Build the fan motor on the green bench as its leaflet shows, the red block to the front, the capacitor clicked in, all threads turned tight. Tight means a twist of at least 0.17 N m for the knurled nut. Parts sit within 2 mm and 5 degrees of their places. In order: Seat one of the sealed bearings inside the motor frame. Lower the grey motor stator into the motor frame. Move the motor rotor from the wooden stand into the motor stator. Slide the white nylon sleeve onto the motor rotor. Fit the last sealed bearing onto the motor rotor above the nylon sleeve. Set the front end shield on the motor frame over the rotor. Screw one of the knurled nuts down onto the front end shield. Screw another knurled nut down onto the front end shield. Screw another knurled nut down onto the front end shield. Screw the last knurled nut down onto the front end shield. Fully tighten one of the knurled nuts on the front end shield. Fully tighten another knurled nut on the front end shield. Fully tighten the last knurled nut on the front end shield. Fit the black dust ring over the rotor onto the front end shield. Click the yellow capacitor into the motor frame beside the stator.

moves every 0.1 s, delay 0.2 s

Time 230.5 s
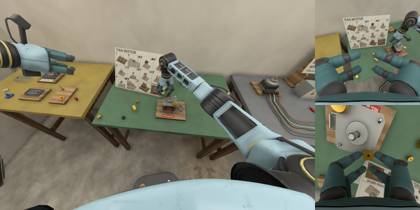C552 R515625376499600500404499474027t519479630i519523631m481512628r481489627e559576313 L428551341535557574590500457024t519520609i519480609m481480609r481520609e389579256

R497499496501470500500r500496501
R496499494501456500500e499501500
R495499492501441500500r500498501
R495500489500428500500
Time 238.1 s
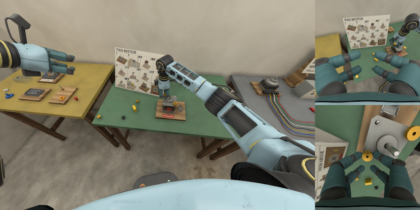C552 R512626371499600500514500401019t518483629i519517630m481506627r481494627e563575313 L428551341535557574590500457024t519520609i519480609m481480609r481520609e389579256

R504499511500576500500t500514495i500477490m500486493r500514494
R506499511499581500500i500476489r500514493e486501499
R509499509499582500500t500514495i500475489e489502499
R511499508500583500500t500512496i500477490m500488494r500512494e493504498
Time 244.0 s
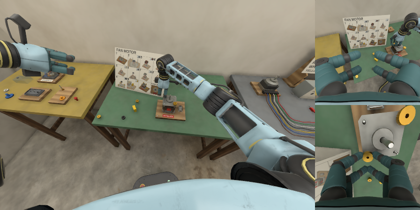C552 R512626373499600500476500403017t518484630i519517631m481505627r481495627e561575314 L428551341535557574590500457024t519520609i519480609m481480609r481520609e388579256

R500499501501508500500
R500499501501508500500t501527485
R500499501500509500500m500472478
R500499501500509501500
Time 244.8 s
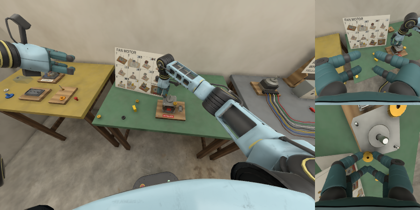C552 R513626374499600500459499409016t518485630i519517631m481505627r481495626e561575314 L428551341535557574590500457024t519520609i519480609m481480609r481520609e388579256

R500499502500509500500
R500499502500508500500e494502498
R500499502500508500500
R501499502501508500500
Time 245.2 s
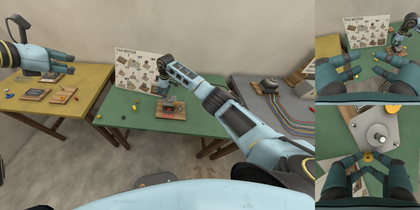C552 R513626374499600500451500413016t518485630i519517631m481505627r481495626e560575314 L428551341535557574590500457024t519520609i519480609m481480609r481520609e388579256

R501499502501509500500
R501499502501509500500t500527486i500456468r500528478
R501499502500509500500
R501499502500508500500
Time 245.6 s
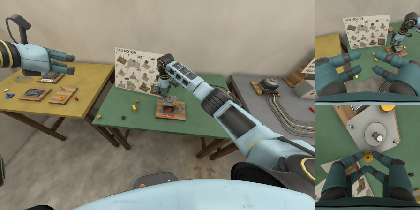C552 R513626374499600500443500418016t518485630i519517631m481505627r481495626e560576313 L428551341535557574590500457024t519520609i519480609m481480609r481520609e388579256

R500499502500508500500
R500499502501508500500
R500499503501508500500
R500499503501509501500
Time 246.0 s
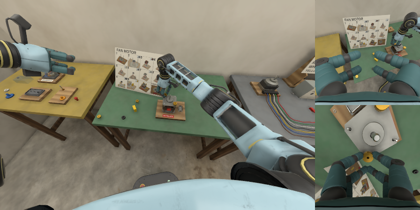C552 R513626375499600500437499422016t518485630i519517631m481505627r481495626e559576314 L428551341535557574590500457024t519520609i519480609m481480609r481520609e388579257

R500499504500513501500t500524487i500458469m500473479r500527479
R501499505500518500500t500523488i500459470m500473480r500526480
R501499505500522500500t500522489i500459471m500474481r500526481
R501499506501523500500
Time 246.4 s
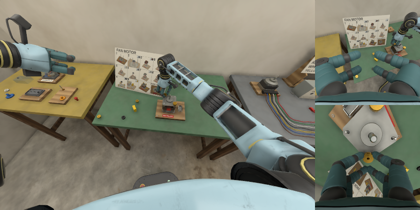C552 R514626375499600500430499429015t518486629i519517631m481505627r481495626e559576314 L428551341535557574590500457024t519520609i519480609m481480609r481520609e388579257

R500499506501519500500t500523487i500461474m500475481r500525482
R500499507501515500500t500521488i500462475m500475482r500524483
R499498507501511500500t500520489i500463477m500476484r500523484
R499501502500500500500m500477484
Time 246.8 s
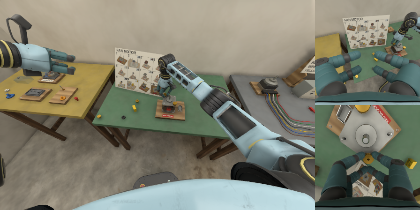C552 R515626376500600499415499448012t519488628i519516631m481505627r481495626e558576314 L428551341535557574590500457024t519520609i519480609m481480609r481520609e388579258

hold
R499501502
hold
hold
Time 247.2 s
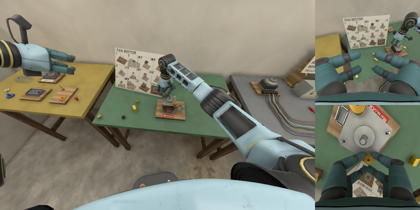C552 R515626375500600499413499450011t519488628i519516631m481505627r481495626e559577314 L428551341535557574590500457024t519520609i519480609m481480609r481520609e388579257

R500500500500500500500
hold
hold
hold
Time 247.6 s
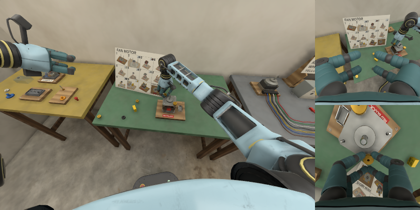C552 R515626375500600498414499449009t519489628i519514630m481505627r481495626e559577314 L428551341535557574590500457024t519520609i519480609m481480609r481520609e388579257

hold
Rt499514493i500472483m500480487r500520487
Rt500506497i500487494m500491495r500509495
Rt500499500i500501500m500501500r500499500
Rt500497500i500503500m500504500r500496500
Rt499496500i500503500m500506500r500494500
Rt499488502i500509500m500514502r500486502
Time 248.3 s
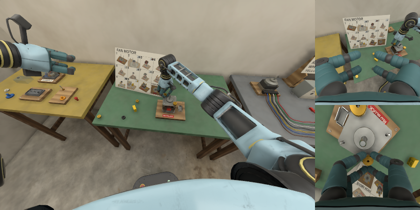C552 R515626374500600498414499450008t520490627i519514630m481506627r481494627e560577313 L428551341535557574590500457024t519520609i519480609m481480609r481520609e388579257

Rt499484503i500510500m500515503r500485503
Rt499484503i500510500m500513503r500487503
Rt499494502i500504501m500509503r500491503
Rt499500501
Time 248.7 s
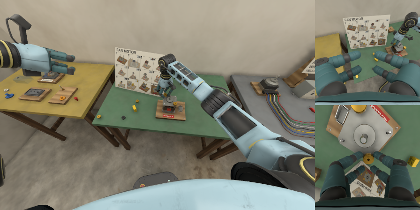C552 R515626374500600498414499450031t519477630i519524631m481519629r481481629e560577312 L428551341535557574590500457024t519520609i519480609m481480609r481520609e389579256

Rt500503500i500499500
Rm500501500
Ri500499500
hold
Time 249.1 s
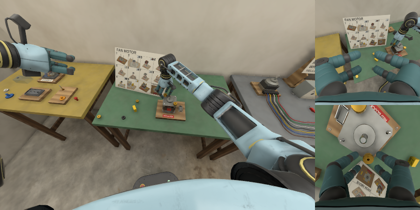C552 R515626374500600498414499449036t518474631i519527631m481525631r481475631e560577313 L428551341535557574590500457024t519520609i519480609m481480609r481520609e389579256

hold
R499498500
R497498501501499500500
R497498502
R498498501501500500500
R500499500
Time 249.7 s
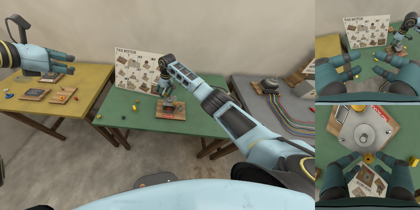C552 R515626374500600498414499449035t519474631i519526631m481525631r481475631e559576313 L428551341535557574590500457024t519520609i519480609m481480609r481520609e389579256

hold
hold
R501499500
R500499500500499500500
R499499500
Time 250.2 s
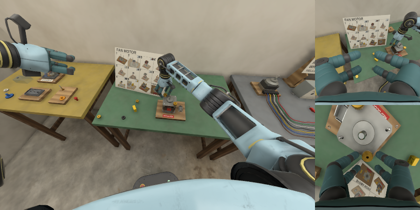C552 R514626375500600499414499449035t519474631i519526631m481525631r481475631e559576313 L428551341535557574590500457024t519520609i519480609m481480609r481520609e389579256

R500499500500500500500
hold
hold
hold
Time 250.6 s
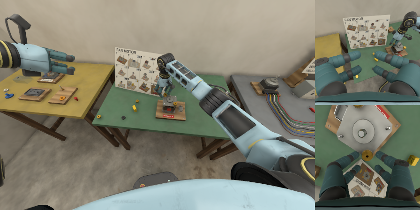C552 R514626375500600499414500449035t519474631i519526631m481525631r481475631e558575313 L428551341535557574590500457024t519520609i519480609m481480609r481520609e389579256

R500500499500501500500i500499500r500501500
R500500500500500500500t500507498i500488497m500489497r500512497
R499499499500492501500t500503500i500497500m500497500r500503500
R498499498500482501500t500510497i500484495m500484495r500516495
R497499496500474501500t500499501i500503501m500503501r500497501
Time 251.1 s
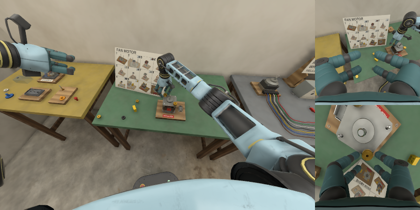C552 R514626376500600499415499448025t519478630i519520630m481520630r481481630e557575313 L428551341535557574590500457024t519520609i519480609m481480609r481520609e389579256

R498499496500472500500t500502501i500501501m500498501r500503501
R499499496500479500500t500497501i500503501m500500502r500500502
Rt500498501m500498501
Rm500497500r500503500
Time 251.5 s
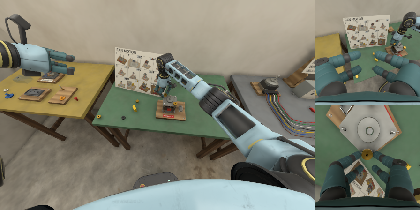C552 R512626375500600499431499427025t519480631i519521631m481518630r481483631e558575313 L428551341535557574590500457024t519520609i519480609m481480609r481520609e389579256

Rt500505499i500493498m500494498r500507498
Rt500519493i500474489m500476488r500525488
Rt500505500i500496501m500498501r500500501
R501499499t500504499i500493498m500497499r500504499
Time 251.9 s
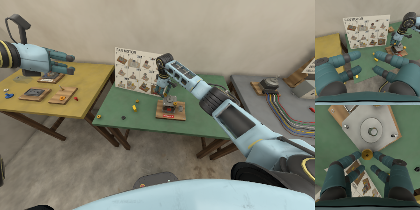C552 R512626375500600499434499425020t519481630i519518630m481510628r481491629e558575313 L428551341535557574590500457024t519520609i519480609m481480609r481520609e389579256

Rt500516493i500475488m500483491r500517490
Rt500527485i500460473m500467476r500533475
Rt500529483i500457469m500466473r500534472
R501499499500504500500t500529484i500457469r500534472
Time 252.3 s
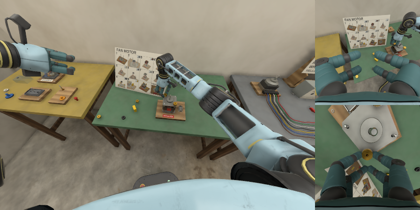C552 R512626375500600499434499425019t519482630i519517630m481506627r481495628e558575313 L428551341535557574590500457024t519520609i519480609m481480609r481520609e389579256

R502499500500508500500m500467473
R502499500500514500500
R503499501500518500500
R503499501500521500500
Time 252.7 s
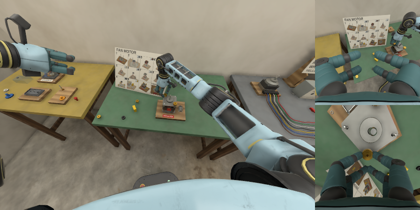C552 R513626375500600498430499429017t519483629i519517630m481505627r481496627e557575313 L428551340535557574590500457024t519520609i519480609m481480609r481520609e389579256

R504499501500522500500
R503499500501519500500
R503499500501515500500
R503499498500511499500
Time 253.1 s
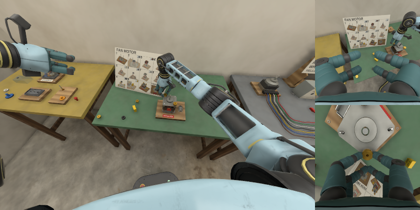C552 R513626376499600498417499444017t518483629i519517630m481505627r481496627e557575313 L428551341535557574590500457024t519520609i519480609m481480609r481520609e389579256

R503499498500509499500
R503499497500508499500
R503499498500508500500
R501499498500500500500
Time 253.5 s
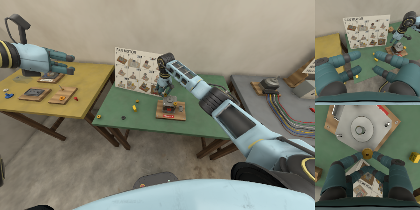C552 R514626376500600499411499454017t518484629i519517630m481505627r481496627e558575313 L428551340535557574590500457024t519520609i519480609m481480609r481520609e389579255

hold
hold
hold
hold
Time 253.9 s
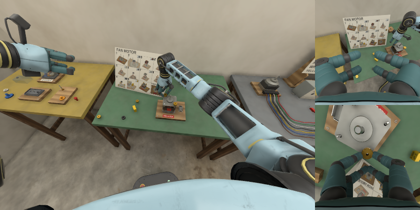C552 R514626376500600499411499455017t518484629i519516630m481505627r481496627e557575313 L428551340535557574590500457024t519520609i519480609m481480609r481520609e389579255

Rt501525487i499462474m500471478r500529477
R502499497500500500500t500511496i500482492m500486492r500514492
Rt500499500i500501500m500501500r500499500
Rt500497500i500503500m500503500r500497500
Rt500496500i500504500m500504500r500496500
hold
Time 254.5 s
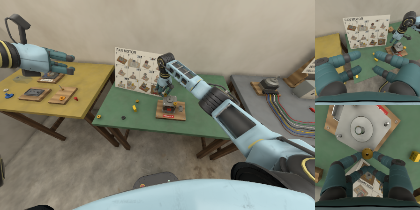C552 R514626376500600499411499455021t518481630i519519630m481508628r481494628e558575313 L428551340535557574590500457024t519520609i519480609m481480609r481520609e389579256

Rt500498500
Rt501500500m500508501r500491501
Rt501500501m500510503r500489503
Rt501500501i500501501m500510503r500489503
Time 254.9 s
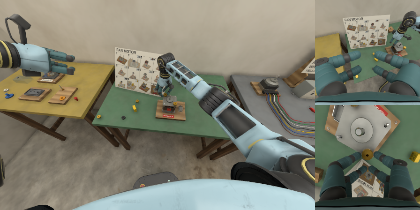C552 R514626376500600499411499455027t518478630i519521630m481511628r481490628e557575313 L428551341535557574590500457024t519520609i519480609m481480609r481520609e389579256

R501499499t500499501m500507502r500492502
Rm500505501r500495501
hold
hold
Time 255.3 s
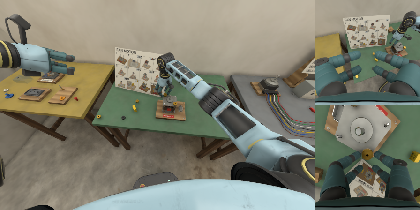C552 R514626376500600499411499455028t519478631i519522631m481520630r481480631e557575313 L428551341535557574590500457024t519520609i519480609m481480609r481520609e389579256

Lt500501502i500499502m500499502r500501502
Rr500499500 Lt500508511i500491511m500492511r500508511
Lt500523520i500475520m500476521r500524521
Lt500537520i500466521m500466521r500534521
Lt500537512i500463513m500463513r500537513
Lt500524503i500476505m500476505r500524505
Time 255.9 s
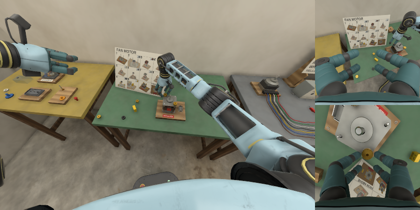C552 R514626376500600499411499455028t518478631i519522631m481522631r481478631e557575313 L428551341535557574590500457040t519529620i519472619m481472619r481528618e389579256

Lt500511499i500485500m500485500r500515500
Lm500493499
hold
R501498499 L500501498
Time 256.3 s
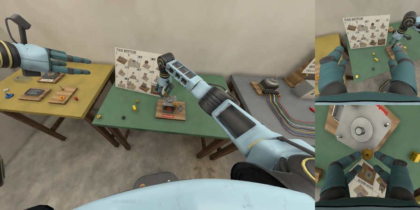C552 R514626376500600499411499455028t518478631i519522631m481522631r481477631e557575313 L428551341535557574590500457112t519565631i519436632m481436632r481564632e389579256

R501494498 L497506498500499500500
R503487498501499499500 L492516496499498500500t500490500i500509500m500509500r500491500
R507476498502496498500 L485530494498496501500t500488500i500512500m500512500r500488500
R515464498505492495500 L479545493497495501500t500489500
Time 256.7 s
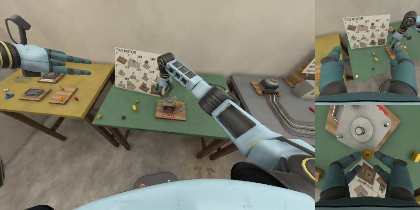C552 R514625376500600499411499455028t518478631i519522631m481522631r481477631e558574313 L427552340535557574591500458112t519566631i519434632m481434631r481566631e388580254

R528454496508485490500 L475558492496494501500t500489499i500509499m500510499r500490499e502525460
R540447495511478485500e539483503 L474568491495493501500t500489499i500510499m500510499r500490499e506528457
R552443495513473480500e550473502 L475574491495492502500t500488500i500510500m500511500r500489500e510529457
R560443494514469475500e556463500 L477577491495491502500t500487500i500511500m500512500r500488500e513527458
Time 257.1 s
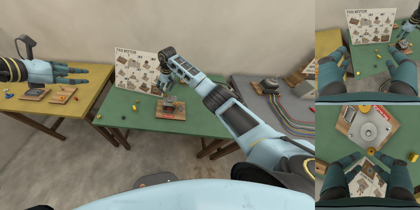C552 R519614376506600505416508446028t518478631i519522631m481522631r481477631e566571314 L421566339531559574593499462087t519550631i519447632m481448631r481552631e389587242

R566445494513468472500e558456495 L478578492495491502500t500487500i500511500m500512500r500488500e516525461
R569448493511469470500e557454489 L480579492495491502500t500488500i500511500m500512500r500488500e517523465
R572451494509470468500e554459484 L482579493495491502500t500488500i500511500m500512500r500488500e519521468
R574454494507471467500 L483580494496491502500t500495500i500512500m500512500r500488500e520519472
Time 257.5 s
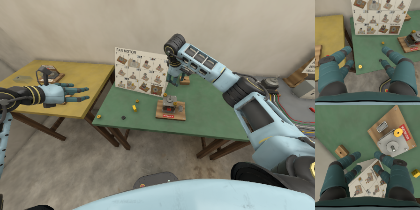C552 R534598376523594524438533429028t518478631i519522631m481522631r481477631e579563314 L414587337525563574595498470063t519537631i519458631m481459631r481541631e392594232

R575456495505472465500 L485580494496491503500t500495500i500512500m500506500r500494500e521518477
R576458495503474464500 L487579494496491502500t500497500i500505500m500505500r500495500
R577459496501476464500 L490574495497491502500t500499500i500503499r500497499
R578461497498477466500 L493564496497492502500t500490498i500515496m500517496r500483496
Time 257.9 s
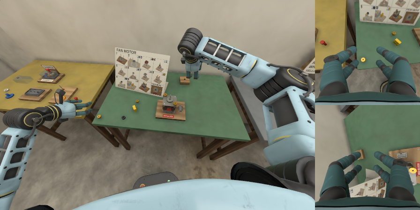C552 R557583375542580543479555419028t518478631i519522631m481522631r481477631e596552308 L408612336517566573598498479041t519527631i519471632m481471631r481529631e398600223

R579463497493478470500 L495549497498494502500t500498500i500505499m500504499r500496499
R581464497489479473500 L497533498t500500501i500501500m500501500r500500501
R581465498485480476500 L499519498t500504501m500495501
R582467499483480478500 Li500496501m500496501r500504501
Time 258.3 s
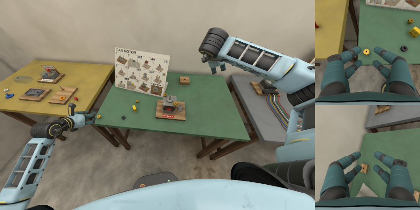C552 R581571375555562556521555419028t518478631i519522631m481522631r481477631e610547297 L404634335510569572599500487024t519520630i519481630m481481630r481519629e403604219

R582468500481480479500 L499503499500499500500
R581470501481480479500
R576472502482481480500
R567476503484483482500 L500499499
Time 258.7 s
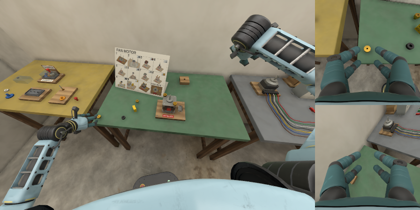C552 R606560375557558558550532419028t518478631i519522631m481522631r481477631e620546284 L404638334508569572599500489032t519524631i519476631m481476631r481524631e404605219

R552481503488487486500
R535487502492491491500
R519492501
R508496500498498497500
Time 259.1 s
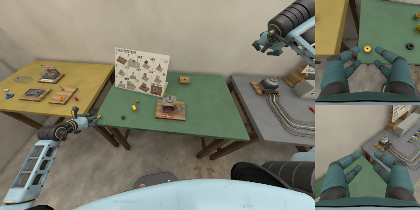C552 R628552376557558558568506427028t518478631i519522631m481522631r481477631e623546277 L404638335508569572599500489032t519524631i519476631m481476631r481525631e404605219

hold
hold
hold
hold
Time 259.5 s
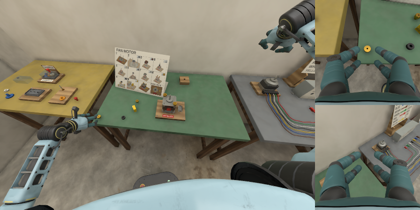C552 R633551377557557558571500430028t518478631i519522631m481522631r481477631e624546277 L404638335508569572599500489032t519524631i519476631m481476631r481525631e404605219

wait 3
R498498498 L499500499
hold
hold
R499499499
hold
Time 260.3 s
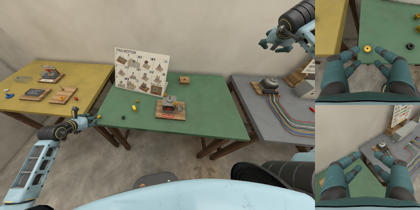C552 R633551377558557558571500430028t518478631i519522631m481522631r481477631e624546277 L404638335508569572599500489032t519524631i519476631m481476631r481525631e404605219

hold
L499501501496500500500
L499502503490500501500
L500505506481500502500e492498536
L500507509472500503500e492495554
L500510511464500504500e494492569
